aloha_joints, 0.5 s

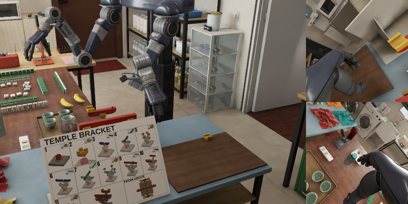R joints 12 45 4 104 7 -113 -11, 520 -281 319, 0 0 -100, 100 0 0, 96, tips 15 -12 123, 21 106 124, 4 106 125, -13 107 122, -28 104 102. L joints -9 35 45 100 -46 -88 15, 434 462 198, -10 4 -99, -38 -93 0, 39, tips 15 -20 124, 24 -74 125, 6 -74 126, -10 -40 66, -21 -39 60. Torso joints 687. Base. Camera 1340 1281 837, -67 -61 -42, -68 73 1
[-0.165, 0.604, 0.793, 1.742, -0.801, -1.544, 0.253, 0.41, 0.015, -0.020, 0.124, 0.024, -0.074, 0.125, 0.006, -0.074, 0.126, -0.010, -0.040, 0.066, -0.021, -0.039, 0.060, 0.201, 0.783, 0.074, 1.816, 0.120, -1.969, -0.188, 1.00, 0.015, -0.012, 0.123, 0.021, 0.106, 0.124, 0.004, 0.106, 0.125, -0.013, 0.107, 0.122, -0.028, 0.104, 0.102, 0.687, 0.000, 0.000, 0.000]

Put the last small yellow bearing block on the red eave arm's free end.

[-0.134, 0.236, 0.995, 1.959, -0.424, -1.460, 0.182, 0.40, 0.015, -0.020, 0.124, 0.024, -0.073, 0.125, 0.006, -0.074, 0.126, -0.010, -0.040, 0.066, -0.021, -0.039, 0.059, 0.201, 0.783, 0.074, 1.815, 0.119, -1.967, -0.188, 1.00, 0.015, -0.012, 0.123, 0.021, 0.106, 0.124, 0.004, 0.106, 0.125, -0.013, 0.107, 0.122, -0.028, 0.104, 0.102, 0.687, 0.000, 0.000, 0.000]
